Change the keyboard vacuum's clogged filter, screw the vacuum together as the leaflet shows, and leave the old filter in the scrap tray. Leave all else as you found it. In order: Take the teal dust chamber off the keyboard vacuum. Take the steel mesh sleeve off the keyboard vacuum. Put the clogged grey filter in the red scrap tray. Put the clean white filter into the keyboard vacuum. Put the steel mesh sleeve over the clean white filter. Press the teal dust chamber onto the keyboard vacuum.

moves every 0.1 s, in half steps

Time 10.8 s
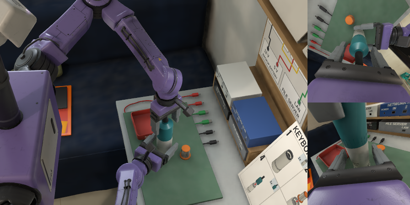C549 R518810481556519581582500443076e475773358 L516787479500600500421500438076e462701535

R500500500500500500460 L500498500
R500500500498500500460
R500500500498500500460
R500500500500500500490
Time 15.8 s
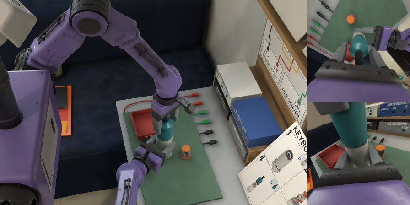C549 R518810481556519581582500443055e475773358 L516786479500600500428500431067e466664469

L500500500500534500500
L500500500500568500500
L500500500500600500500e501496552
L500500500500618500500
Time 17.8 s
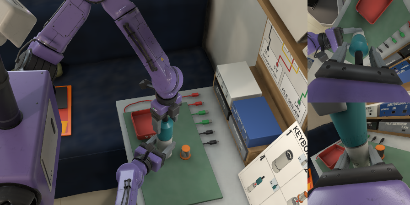C549 R518810481556519581582500443055e475773358 L516786479500600500580500560067e464676516

L500500500500574500500
hold
hold
hold
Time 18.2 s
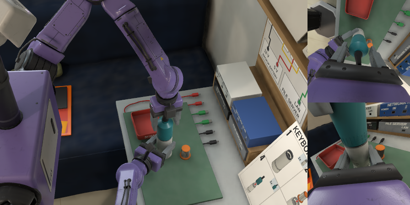C549 R518810481556519581582500443055e475773358 L516786479500600500595500531067e464679520

hold
hold
L500500500500500500460
L500500500500500500460
L500500500500500500460
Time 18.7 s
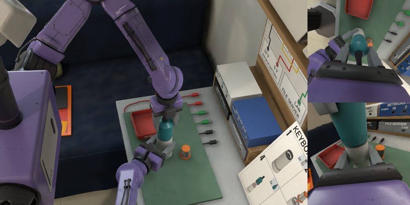C549 R518810481556519581582500443055e475773358 L516786479500600500595500531054e464679520

L500500500500500500490
L500500500500480500490
L500500500500448500490e500484482
L500500500500412500500
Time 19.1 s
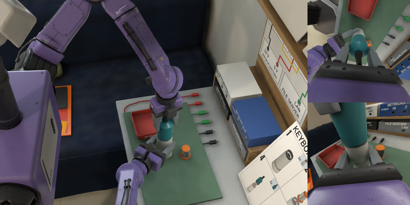C549 R518810481556519581582500443055e475773358 L516786479500600500589500546053e464678518

L500500500500384500500
L500500500500370500500e505458441
L500500500500362500500
L500500500500362500500
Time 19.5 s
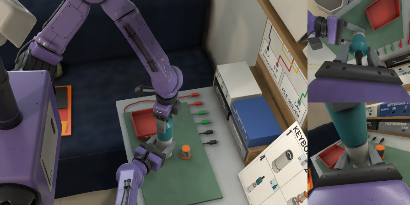C549 R518810481556519581582500443055e475773358 L515786479500600500535500594053e465672510

L500500500500360500500e504466431
L500500500500360500500
L500500500500360500500
L500500500500360500500
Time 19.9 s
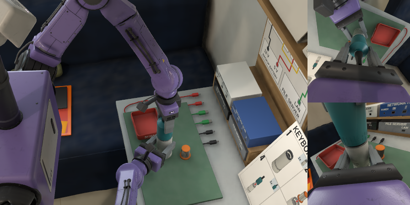C549 R518810481556519581582500443055e475773358 L515786479500600500457500590053e465666498

L500500500500360500500
L500500500500360500500e502486432
L500500500500360500500
L500498500500360500500
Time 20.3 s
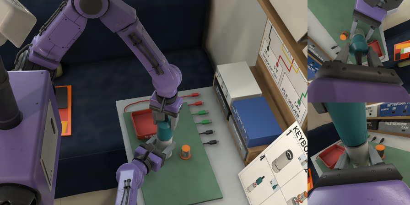C549 R518810481556519581582500443055e475773358 L515786479500600499405500532053e466663486

L500498500502360500500
L500496500502362500500
L500494500502362502500e498500432
L500478500502378500500
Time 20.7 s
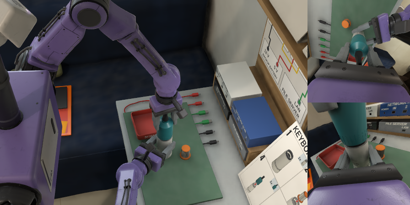C549 R518810481556519581582500443055e475773358 L515785479500600500411500455053e466663475

L502454500500408500500
L500434500500444500500
L500422500500472500500
L498434500
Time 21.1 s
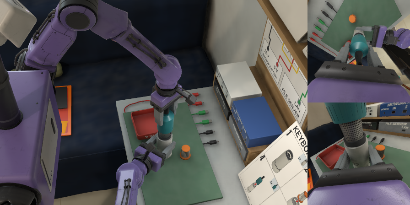C549 R518810481556519581582500443055e475773358 L516775479501600500430500428053e460659469

L500458500
hold
hold
hold
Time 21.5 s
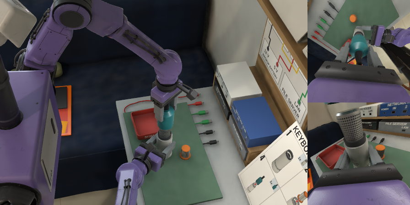C549 R518810481556519581582500443055e475773358 L516771479500600500431500428053e456657468

hold
L503482508
L510470521
L526474546
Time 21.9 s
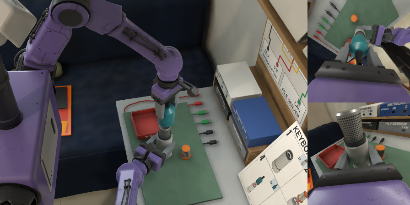C549 R518810481556519581582500443055e475773358 L517768480500600500431500428053e456657468

L538496569
L546534584
L548566588
L545592580
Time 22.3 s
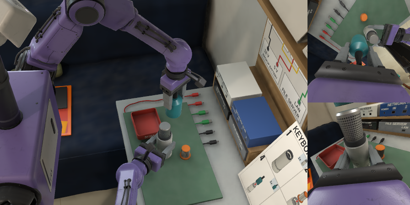C549 R518810481556519581582500443055e475773358 L524774493500600499431499428053e463661476

L538610569e579570557
L529622556
L522628544
L517630531
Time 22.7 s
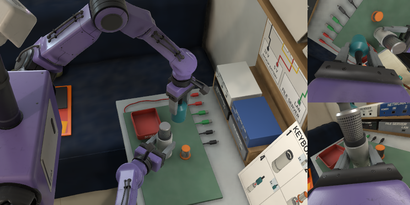C549 R518810481556519581582500443055e475773358 L529794503499600500431499428053e476673484

L512624519
L505604510
L502578504
L500554502
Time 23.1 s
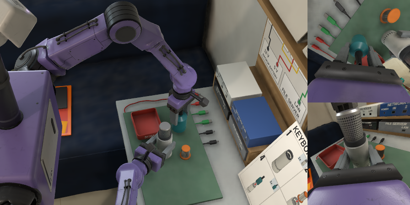C549 R518810481556519581582500443055e475773358 L530810505500600500431500428053e484686488

L500536500
L500522498
L500510498
hold
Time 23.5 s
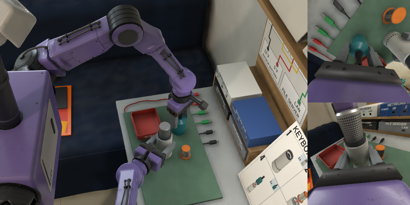C549 R518810481556519581582500443055e475773358 L530813505500600500431500428053e486689488

hold
L500502500500500502517
hold
L500502500
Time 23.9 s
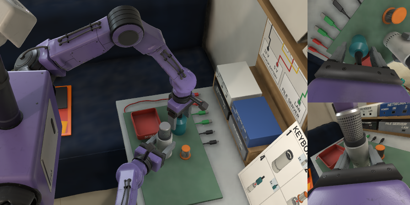C549 R518810481556519581582500443055e475773358 L530814505500600500431500428070e486689488

hold
L498486498
L500462498
L498428496
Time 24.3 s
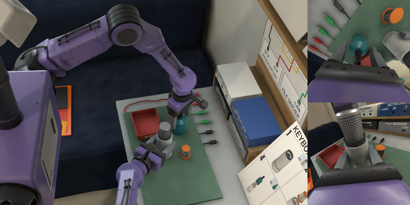C549 R518810481556519581582500443055e475773358 L530810505500600500431500428070e485688488

L497396494
L491376485500500500496
L483366471
L471372450498500500497e426408462
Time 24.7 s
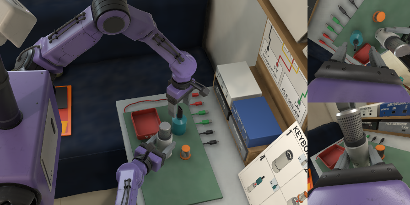C549 R518810481556519581582500443055e475773358 L528791502501600500431501428063e477675484

L457388428e421416453
L446422408e427432444
L438462395500500502500e442454437
L443502403
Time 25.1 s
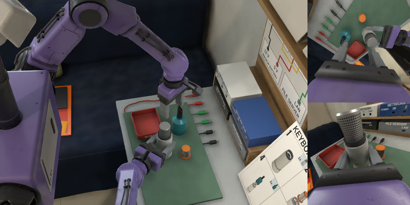C549 R518810481556519581582500443055e475773358 L520779487501600500431501428063e465662475

L455530424
L472536452
L486526475
hold
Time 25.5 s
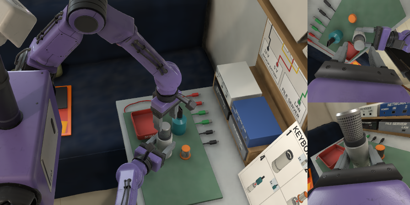C549 R518810481556519581582500443055e475773358 L516783479500600500431500428063e464662469

hold
hold
hold
L500516500
L500534500
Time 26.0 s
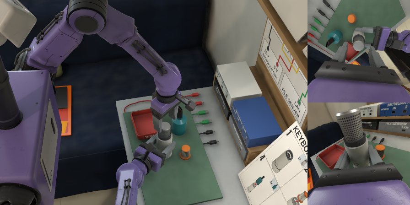C549 R518810481556519581582500443055e475773358 L515784479500600500431500428063e465663469

L500546500
L500546500
L500534500
hold
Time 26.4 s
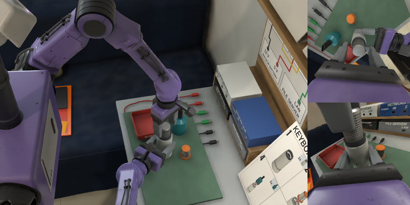C549 R518810481556519581582500443055e475773358 L516791479500600500431500428063e470666470

hold
hold
hold
L500500500500500500460
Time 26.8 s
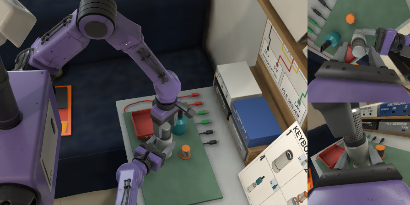C549 R518810481556519581582500443055e475773358 L515792479500600500431500428063e470667470

L500500500500500500460
L500500500500500500460
L500500500500500500490
L500486500500500500490
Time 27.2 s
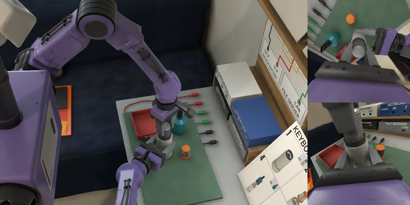C549 R518810481556519581582500443055e475773358 L515792479500600500431500428037e470667470

L500460500500500500490
L500438500
L498426500
L498436500
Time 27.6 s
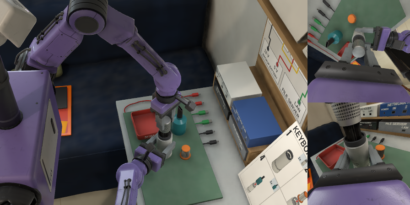C549 R518810481556519581582500443055e475773358 L515782479500600500431500428037e465663469

L500460500
hold
hold
hold
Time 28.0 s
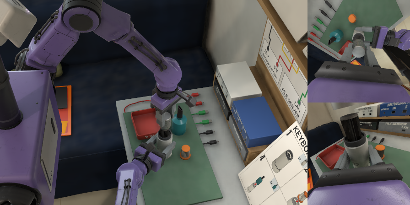C549 R518810481556519581582500443055e475773358 L516779479500600500431500428037e462660469

hold
L513488485500502500500
L529480469500504500500
L555492443500506500500
L572520425500508500500
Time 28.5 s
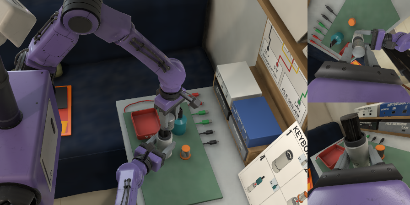C549 R518810481556519581582500443055e475773358 L519777475500600500430500429037e462661466

L579558417500508500500
L575586421500508500500
L564612432500508498500e581592485
L549626445500510498500e578598497
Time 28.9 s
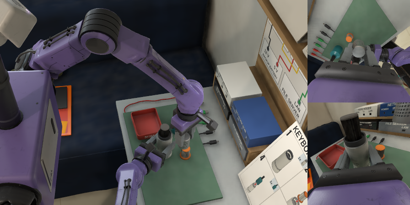C549 R518810481556519581582500443055e475773358 L532789462499600500426499432037e474673461

L535636463500510498500
L524636474498508498500
L515618485498506498500
L507592491500506496500
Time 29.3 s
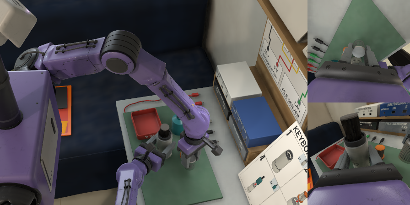C549 R518810481556519581582500443055e475773358 L537810456499600500423499436037e485690461

L502564498
L500544500500502498500
hold
L500512500
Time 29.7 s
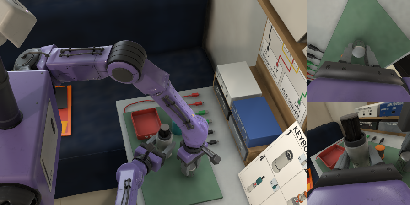C549 R518810481556519581582500443055e475773358 L537819456500600500422500437037e487697460

hold
hold
L500502500500500500519
hold
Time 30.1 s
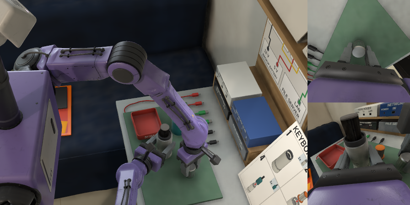C549 R518810481556519581582500443055e475773358 L537820456500600500422500437055e488697460

L500500502
hold
L498494500
L498476500
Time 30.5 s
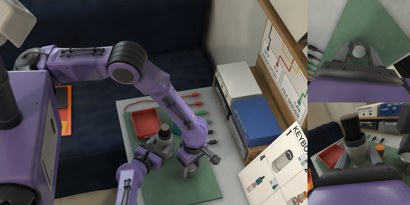C549 R518810481556519581582500443055e475773358 L537820456500600500422500437056e488697460

L494450505
L483420518
L467398535
L452390550
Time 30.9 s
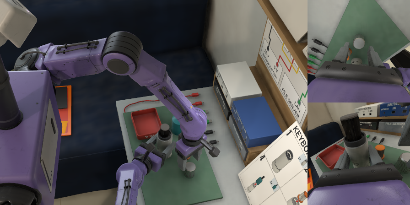C549 R518810481556519581582500443055e475773358 L535809458500600500422500437056e484687461

L441388559
L434392566e430398544
L430398569e426406547
L434416566
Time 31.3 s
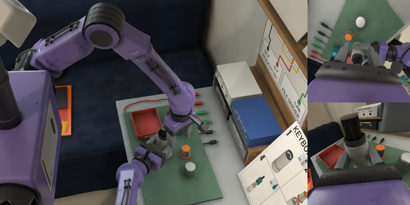C549 R518810481556519581582500443055e475773358 L525791469501600500422501437056e473670468

L439438560
L452472548
L465500535
L480512520
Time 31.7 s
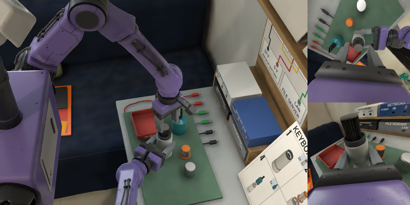C549 R518810481556519581582500443055e475773358 L516784477500600500422500437056e465662473

hold
hold
hold
hold
hold
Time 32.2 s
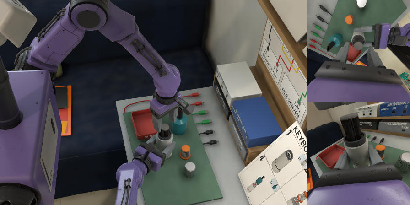C549 R518810481556519581582500443055e475773358 L515785478500600500422500437056e465663474

L502516500
L500532500
L500546502
L500546502
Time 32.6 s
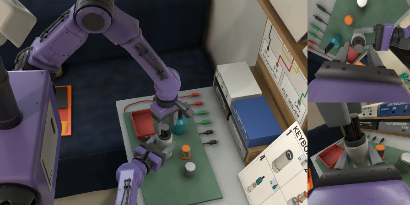C549 R518810481556519581582500443055e475773358 L515790479500600500422500437056e468665474

L500534500
L500518500500500500460
L500506500500500500460
L500502500500500500460
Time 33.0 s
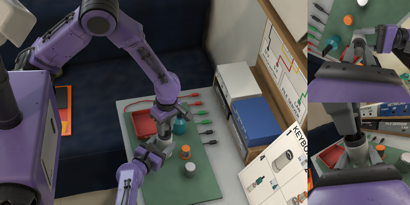C549 R518810481556519581582500443055e475773358 L515794479500600500422500437029e471668474

L500500500500500500490
L500496500500500500490
L500480500500500500490
L498462504500498500500
L490456519500490500500
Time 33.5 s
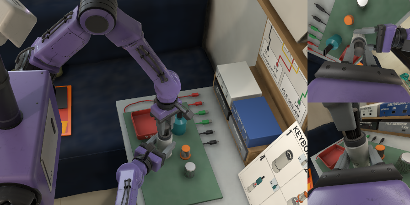C549 R518810481556519581582500443055e475773358 L516791479500600500422500437029e469666474

L477462540500478500500
L464486571500464500500
L452510597500454500500
L446536611502448500500
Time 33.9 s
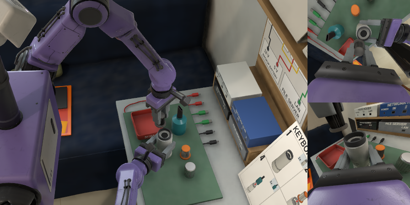C549 R518810481556519581582500443055e475773358 L511787488500600500434500425029e465662478

L444558611502444500500
L449578601502444500500e536540571
L457592584502446500500
L471592559502454500500
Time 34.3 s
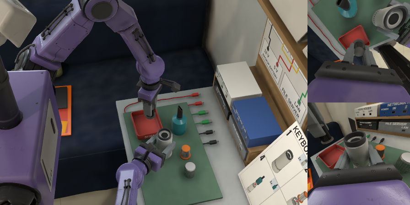C549 R518810481556519581582500443055e475773358 L502799505500600500460500408029e470668489

L481580536502464500500
L491552517502478500500
L497526506
L498508500500496500500
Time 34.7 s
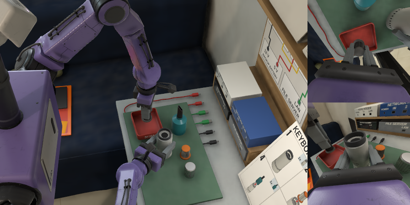C549 R518810481556519581582500443055e475773358 L500809510500600500476500403029e476675494

hold
L500500500
hold
L500510500
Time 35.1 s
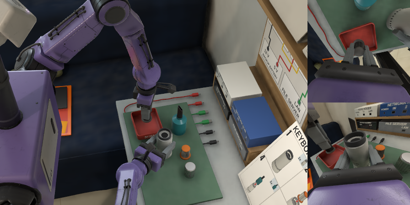C549 R518810481556519581582500443055e475773358 L500809510500600500476500403029e476675494

L500526500
L500540498
L500544500
L500538500
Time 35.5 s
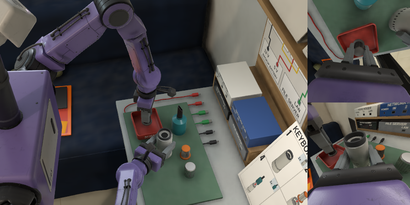C549 R518810481556519581582500443055e475773358 L500815510500600500476500403029e479680496

L500530500
L500522500500500498500
hold
hold
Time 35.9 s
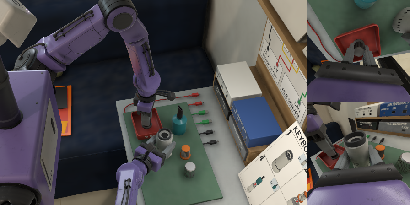C549 R518810481556519581582500443055e475773358 L500819510500600500476500403029e480683497

hold
hold
L500502500500500500521
hold
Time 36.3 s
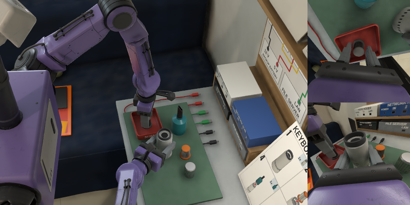C549 R518810481556519581582500443055e475773358 L500819510500600500476500403050e480683498

hold
hold
L500486498
L500464498
L509434491500504500500
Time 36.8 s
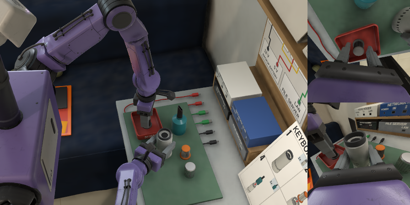C549 R518810481556519581582500443055e475773358 L500817510500600500476500403050e480682497

L520408480500508500500
L537394463500510500500
L553394447500512500500e459438423
L568406430500514502503e469454420
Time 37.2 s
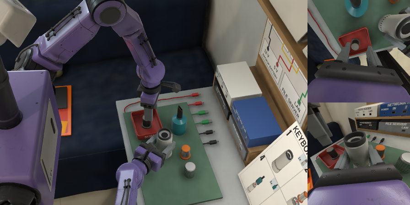C549 R518810481556519581582500443055e475773358 L505801505501600500471500404050e473670487

L579418421500514502500
L587438412500514502503
L592458405500514500500
L594490403500514500500
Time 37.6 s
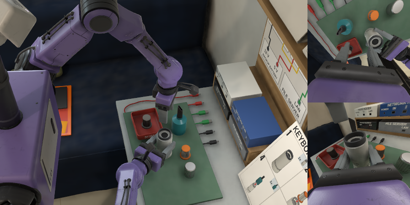C549 R518810481556519581582500443055e475773358 L519790491500600500464500407054e471668475

L590526408500514500500
L577564421498514500500
L559596439498514500500
L538606458498512498503
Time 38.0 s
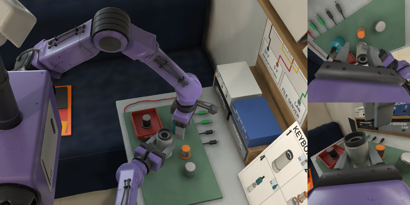C549 R518810481556519581582500443055e475773358 L532797478499600500456500410054e479678468

L522598476500510498500
L509572489500508498500
L504542498
hold
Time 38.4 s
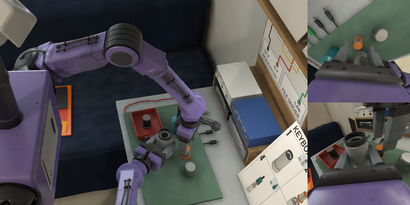C549 R518810481556519581582500443055e475773358 L535811475499600500452500412057e485688467

hold
hold
hold
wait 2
L498518502
